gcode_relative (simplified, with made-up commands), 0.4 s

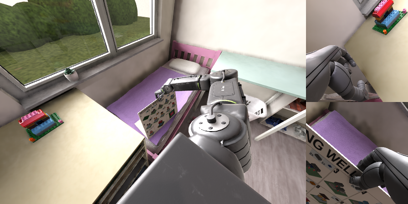R 471 -488 790, -11 -1 -99, 99 0 -11, 0, tips 12 33 104, 20 43 106, 6 44 104, -8 35 48, -18 34 44. L 511 408 1007, 0 0 -100, -100 0 0, 22, tips 14 -16 90, 13 -63 92, 5 -37 63, -8 -34 55, -18 -33 50. Base. Head -45 48. Camera 108 -56 1384, 47 -48 -74, -71 -71 0

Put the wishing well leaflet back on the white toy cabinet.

T1 G91 G1 X-26.4 Y0.0 Z48.1 A0.4 B-4.3 C0.3 S0.0
T2 G91 G1 X0.3 Y-0.5 Z0.0 A0.0 B0.0 C0.0 S22.3
